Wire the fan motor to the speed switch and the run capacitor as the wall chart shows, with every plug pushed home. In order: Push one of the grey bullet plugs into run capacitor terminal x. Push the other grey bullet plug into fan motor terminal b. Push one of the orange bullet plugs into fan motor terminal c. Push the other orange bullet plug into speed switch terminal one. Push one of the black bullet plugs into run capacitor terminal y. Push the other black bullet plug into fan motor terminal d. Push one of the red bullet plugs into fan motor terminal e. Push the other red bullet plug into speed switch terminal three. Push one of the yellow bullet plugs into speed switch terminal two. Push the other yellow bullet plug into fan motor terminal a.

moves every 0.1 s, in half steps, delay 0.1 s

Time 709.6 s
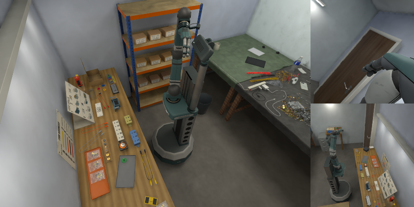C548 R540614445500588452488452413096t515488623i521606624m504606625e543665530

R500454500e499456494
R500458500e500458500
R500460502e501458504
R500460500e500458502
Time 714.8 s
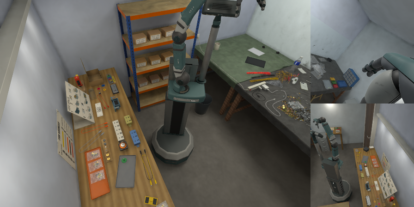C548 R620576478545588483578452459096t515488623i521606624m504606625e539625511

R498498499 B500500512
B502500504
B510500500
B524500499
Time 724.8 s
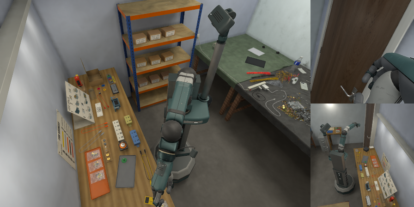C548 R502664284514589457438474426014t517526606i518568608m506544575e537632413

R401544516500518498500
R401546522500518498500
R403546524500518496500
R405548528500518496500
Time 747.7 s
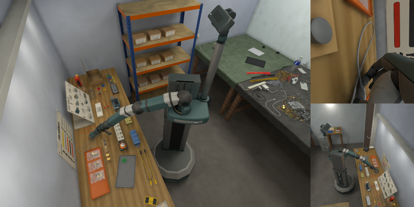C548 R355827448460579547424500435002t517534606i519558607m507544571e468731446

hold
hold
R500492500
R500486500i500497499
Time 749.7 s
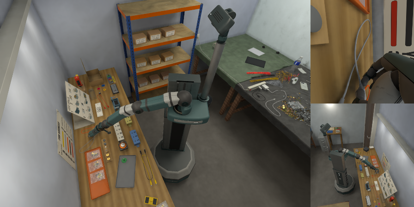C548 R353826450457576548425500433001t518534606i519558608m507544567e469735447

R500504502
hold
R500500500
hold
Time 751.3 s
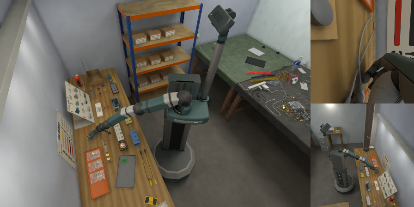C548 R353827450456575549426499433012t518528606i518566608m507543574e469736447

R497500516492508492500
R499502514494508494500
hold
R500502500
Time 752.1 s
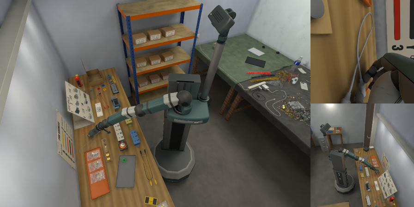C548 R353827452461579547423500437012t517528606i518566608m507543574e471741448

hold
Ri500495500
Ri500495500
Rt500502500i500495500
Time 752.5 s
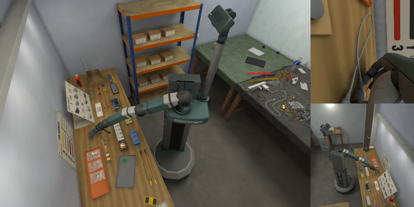C548 R353827452461579547423500436004t517533606i518560608m507543574e471741448

Rt500502500i500495500
Rt500499500i500499500
Rt501501499i501498499m500500499
Rt501502498i501498498m500500497
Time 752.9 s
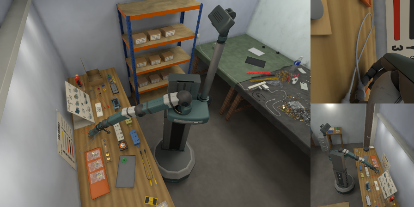C548 R353827452461579547423500436003t517533607i518558608m507543574e471741448

Rt501503498i501496498
Rt500503499m500500497
Rm500500497
Rm500500497
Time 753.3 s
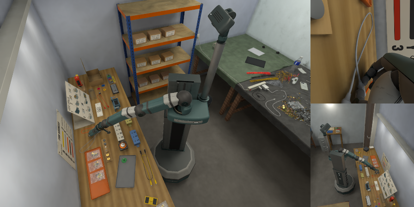C548 R353827452461579547423500436002t517534606i519557607m507543570e471741448

R500500502t501504498m500500497
R500494502i500496499m500500497
R500486502m500500497
R500480500t500503499i500497499m500500497
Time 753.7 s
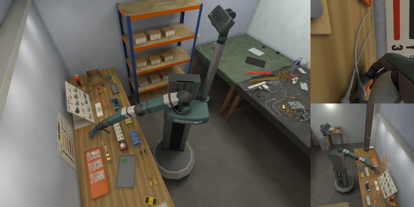C548 R353826452461579547423500437001t518534606i518557608m507543565e469737448

R500474500t500501499i500498499m500501498
R500470500m500501501
R500470500
R500480500m500500502
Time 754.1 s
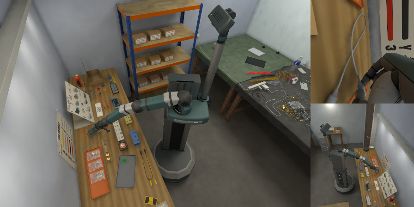C548 R353820452461579548423500436002t518534606i518557608m507544565e466727448

hold
hold
hold
R504484502498502500500t501503498i501496498m500500501
R510470506494506502500t501506497i501494497m500500499
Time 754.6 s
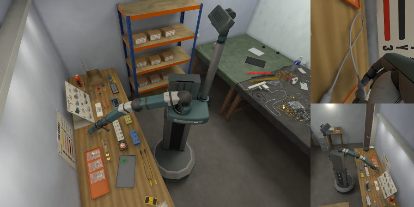C548 R353819452461579547423500437002t518534606i518557608m507544566e466724448

R519462515488512502500t501507496i501493496m500500498
R529464521482518501500t500506497i501494497
R535466525478522503500m500501498
R541470530474526505500
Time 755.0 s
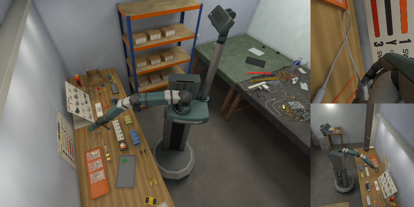C548 R357812455464583543417492445002t518534606i518557607m507544565e464708451

R545472532472528505500t501506497
R545472530474526505500
R543472530474526505500t501508496i501492496m500500499
R545474530472526505500t501510495i502491495
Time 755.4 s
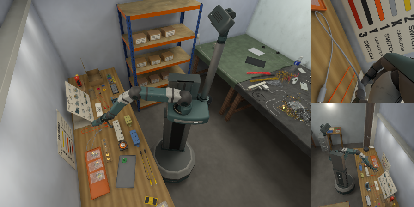C548 R367806461468589533409480465002t518534606i518557607m507545564e466694454

R545474530472526505500t501511494i502490495
R547476530472526505500t501510495i502491496
R547482528474526507500t501511494i502490495
R549488528474526507500t502513493i502488493
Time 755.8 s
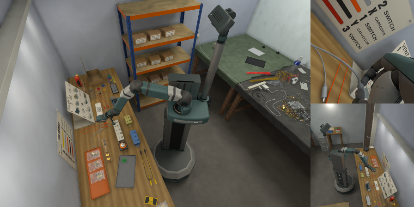C548 R377801466469593520405471489002t518534606i519557608m507545563e468685458

R551492528474526507500t501512493i501489493
R553496528474526507500t501507496i500493496m500500499
R555500526474526509500i500494497
R555502524472526509500t501506496i501494497
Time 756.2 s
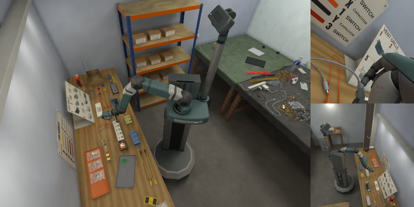C548 R388799472466594507407465513002t518534606i518557608m507545562e470680462

R555502524472526509500t501507496i501493496
R555502524474524509500i501494497m500500501
R555502522474524509500
R555502522474524509500
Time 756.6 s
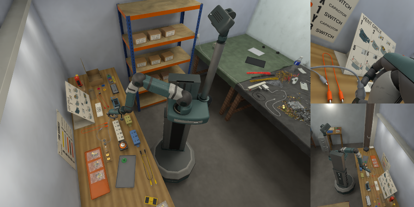C548 R399799476459591495415464537002t518534606i518557608m507545562e472678466

R557502520472524511500
R557500520472524511500
R557500518474524511500i501493496
R557498516473524513500i501494497
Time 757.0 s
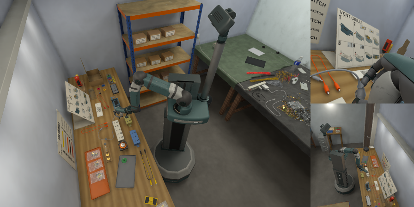C548 R411799479450585484426468559002t518534606i518557608m507545563e473678470

R557496514473524513500i501493496
R559496514473524513500
R560494512473524513500t501509495i502492495
R560494510471522513500t501511494i502490494
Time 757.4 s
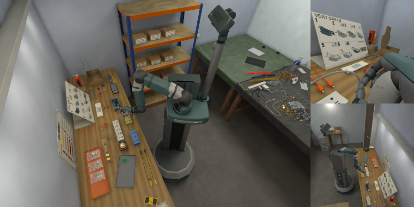C548 R423798482439576478441475577002t518534606i518557608m507545563e474679475

R558496510473522515500t501512493i502489493
R558498508473522515500t501511494i502490494
R552504506475520513500t501512493i502489494
R544514506480516511500i502490494
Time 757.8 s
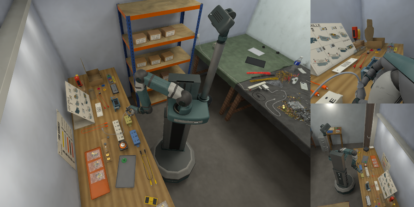C548 R435797484428564474456487589002t518534606i518557608m507545563e474683479

R530532503488510508500t501510494i502491495
R516546503494506504500t501506496i501494497m500500499
R506548500496502502500
R502542500
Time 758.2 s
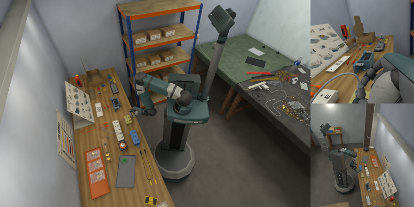C548 R440804485423558474463492593002t518534606i518557608m507545562e472694481

R500524500500500500500
hold
hold
hold
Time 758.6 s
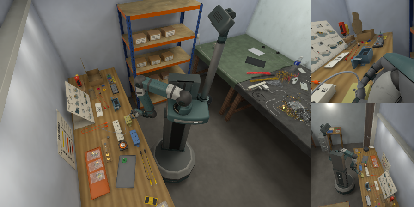C548 R440808484423558474463493593002t518534606i518557608m507545562e472697481

R490504496500498500500
R478506489500496502500
R471508485498494502500
R469510483498494502500
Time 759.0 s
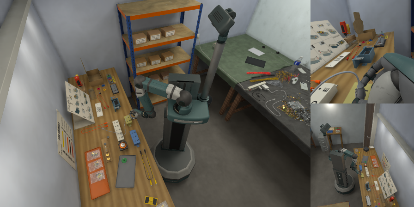C548 R437809483423557472462493592002t518534606i518557608m507545562e471698479

R471510481498494500500
R473510483498494500500
R480512489
R490516496
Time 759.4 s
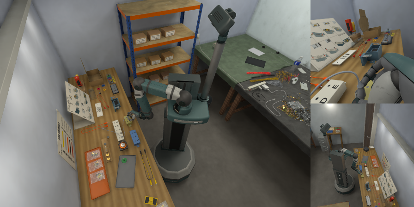C548 R431811479424557468458494590002t518534606i518557608m507545562e469699476

R498516498
R500514498
R500510500
R500508500
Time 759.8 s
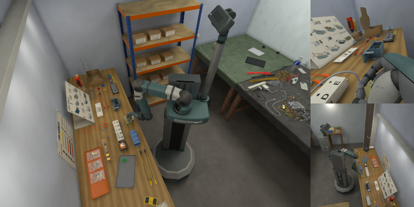C548 R431814479424556468457494590002t518534606i518557608m507545562e469702476

R500508500
R500508500
R502508500500500500500t500508496i502493496m500500501
Rt500509495i502491495
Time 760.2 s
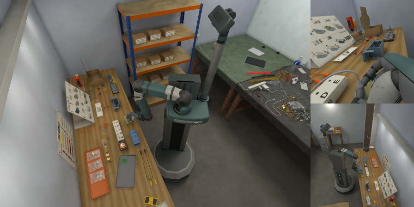C548 R430815479424556468458494590002t519534606i518557608m507545562e469704476

Rt500511494i502490494
Rt500512493i502488493
R500502500t500514492i502487492
Ri503486492
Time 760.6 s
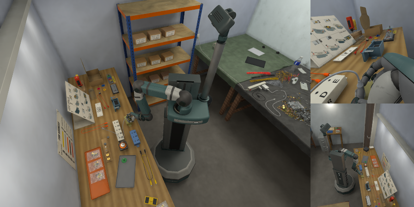C548 R430816479424556468458494590002t519534606i518557607m507545563e469704476

Rt500515492
hold
hold
R502502498
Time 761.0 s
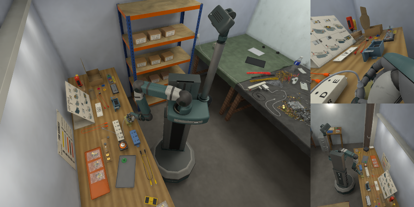C548 R430816479424556468458494590002t519534606i518557608m507545563e469704476

R502502496
R502502500
R500502504
R500502500
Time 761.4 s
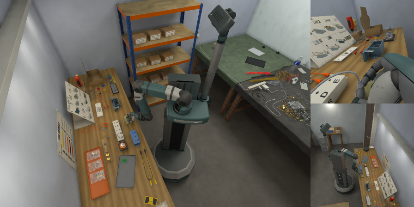C548 R430816479424556468458494590002t519534606i518557608m507545563e469704476

R502502496
R502502498
hold
hold
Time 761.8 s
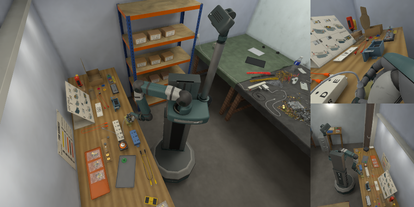C548 R430816479424556468458494590002t518534606i518557608m507545563e469704476

Rt501520487i504481486
R502504500t502522486i505480485
R502508500t502523485i505478484
R502512500
